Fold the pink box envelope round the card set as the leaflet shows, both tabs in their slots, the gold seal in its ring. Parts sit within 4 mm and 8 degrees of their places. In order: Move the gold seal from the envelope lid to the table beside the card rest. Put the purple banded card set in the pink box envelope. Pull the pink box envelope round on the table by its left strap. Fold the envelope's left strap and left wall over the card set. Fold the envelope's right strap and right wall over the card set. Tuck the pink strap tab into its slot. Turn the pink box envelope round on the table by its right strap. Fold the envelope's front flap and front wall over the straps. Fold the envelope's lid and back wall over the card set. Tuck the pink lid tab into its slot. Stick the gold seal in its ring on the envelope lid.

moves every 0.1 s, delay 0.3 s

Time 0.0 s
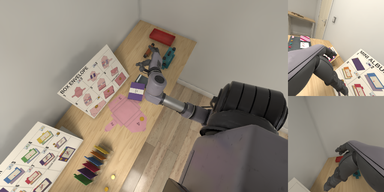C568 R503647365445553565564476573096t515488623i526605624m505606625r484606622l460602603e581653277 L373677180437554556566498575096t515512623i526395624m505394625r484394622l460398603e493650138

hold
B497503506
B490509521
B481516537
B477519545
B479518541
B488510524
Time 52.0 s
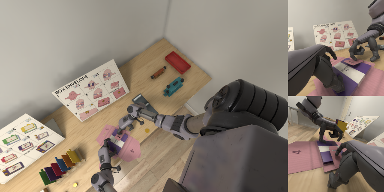C567 R464734283495591460407481468036t516511614i524580615m505543574r489540566l473538559e541647277 L443730263520578559555540427036t517488614i524418616m505457575r489460566l473462560e495647184

R500499496
R500497496499501501500 Lt496504501
R499495496499502501500t501501500
R499495496500503500500t502502500i500499500 Lt496505501
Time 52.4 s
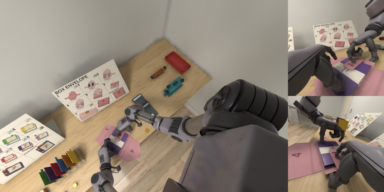C567 R463734281498592460407484468037t515510614i524581615m505543574r489540566l473538559e540647275 L443729263520579559555540427035t517487614i524418616m505457575r489460566l473462560e495647184

R498496495500503499500
R497496495500503499500t502502500 Lt496505501
R498498496501503499500 Lt496506501
R498499496501503498500
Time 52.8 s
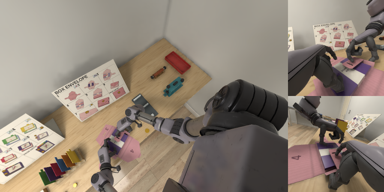C567 R462732280496591460406483470038t514510615i524583616m505543574r489540566l473538559e541647273 L443729263520578559555540427035t516488614i524418616m505457575r489460566l473462560e495647184

R498500496 Lt495506501
R499502497500501498500
R501504500500500498500
R501506502 L500499496500502501500t499498495i500504495
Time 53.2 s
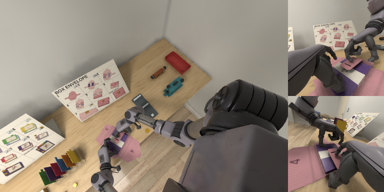C567 R461731278496592461405485474036t515511615i524582616m505543574r489540566l473538559e541647270 L443729263520578559556540427036t516488615i524418616m505457575r489460566l473462560e495647184

R501507501500500502500t501500500 L497491492498504503500t500495499i500506499m500500499r500500499l500500499
R501506500 L492488487496508505500t501485497i499514497m500500497r500500497l500500497
Rt500499500 L488493482494512508500t502479495i499518494
R501503500500500500500 L486499478493514509500t500503498i500496498m500500501r500500501l500500501
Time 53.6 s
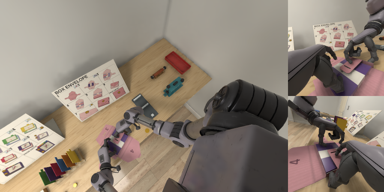C567 R461733278498592460404487474036t516511615i524582616m505543574r489540566l473538559e540647270 L443729262521579558555540426036t515489614i524419615m505457575r489460566l473462560e495648184

L485501477492514509500t500507497i501493498
L485501477491514509500t499513500i501488501
L486502477491514509500
L486502478492514508500i500497501
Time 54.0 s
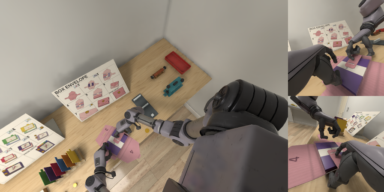C567 R461734278496592460405484474037t516511615i524582616m505543574r489540566l473538559e540647271 L439726255521585548539538416013t516473609i523434610m505457572r489460564l473462558e494648181

L486502478492514508500
L488504479491513508500
L489507480490513509500
L491509480490513509500
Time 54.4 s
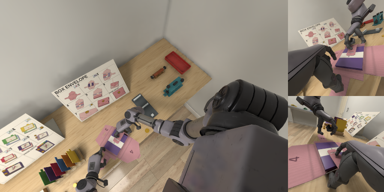C567 R461734278495591460405484474037t516511615i524582616m505543574r489540566l473538559e540647271 L433727245517593534516531406031t515485609i524422611m505457574r489460566l473462560e487647178

L492511481489512509500
L494512483490510509500
L496510488492508507500
L498507491494505505500
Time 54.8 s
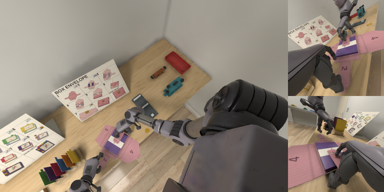C567 R461734278495591460405484474037t516511615i524582616m505543574r489540566l473538559e540647271 L428730237511597520497520402032t515486609i524422611m505457574r489460566l473462560e483647178

L499502496497502502500
Ri500501501
L500500500
hold
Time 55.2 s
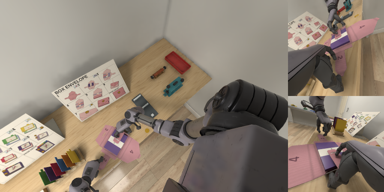C567 R461734278495591460405484474037t516511615i524582616m505543574r489540566l473538559e540647271 L425734229501600506482506402032t515486609i524422611m505457574r489460566l473462560e482646180

L499503500501501500500
L498507499503501499500
L498507499
L500505501499500500500
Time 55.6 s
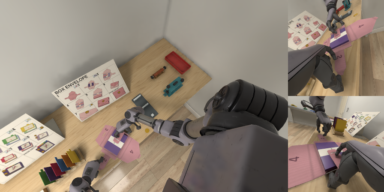C567 R461734278495591460405484474037t516511615i524582616m505543574r489540566l473538559e540647271 L425734229501600505481505402032t515486609i524422611m505457574r489460566l473462560e482646180

L502503504497500501500t500499500
L503503504t501496500i500504499m500500499r500500499l500500499
L503503502500500500500t501490499i499510497m500500497r500500497l500500498
Ri500502501 Lt502483496i499516494l500500497
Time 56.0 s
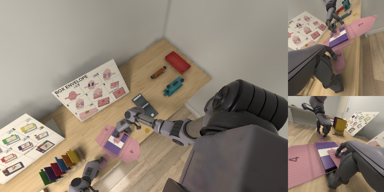C567 R461734278495591460405484474037t516511615i524582616m505543574r489540566l473538559e540647271 L425737229501600506480506402032t515486609i524422611m505457574r489460566l473462560e479646181

L503502501499500500500t500498500i500499500m500500501r500500501l500500501
L503500504496500501500
L503499505494500501500t500504501i501490504
L503499503492500501500i501494502r500500501
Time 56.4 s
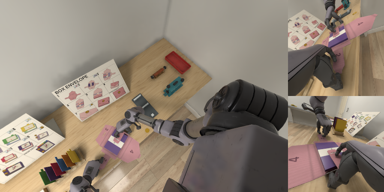C567 R461734278495591460405484474037t516510615i524582616m505543574r489540566l473538559e540647271 L425737229501600504480504402018t515478608i523434606m505457572r489460563l473462557e480646182

L502499502492500501500t501500500
L503500503493500502500t501500500
L502501502494500502500
L502502502495499501500t501499499
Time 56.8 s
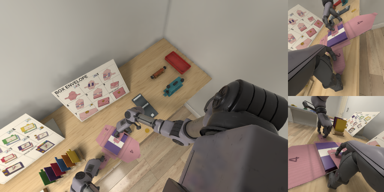C567 R461734278495592460405484474037t516510615i524582616m505543574r489540566l473538559e540647271 L425737230499600495480495402026t515483609i523426609m505457574r489460566l473462560e482646185

L502502501496499501500t500497499i500499501
L503503501497500501500t501493499i500503500m500500499r500500499l500500499
L503503501t501486497i499510497m500500497r500500497l500500497
L504503501t502479494i499516494
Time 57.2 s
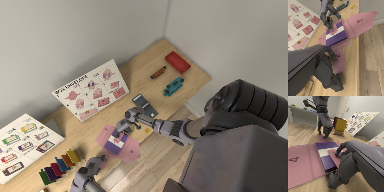C567 R461734278495592460405484474037t516510615i524582616m505543574r489540566l473538559e540647271 L426737231498599488480488403026t515483609i523427608m505457574r489460566l473462560e484646188

L504503502501500499500t502479493i499516493m500500497r500500497
L503501502504500499500t501486496i499511497m500500497r500500497l500500498
L502500501507500499500t500493499m500500497r500500497l500500498
L502501500510500498500t498518506i501488508m500500504r500500504l500500503
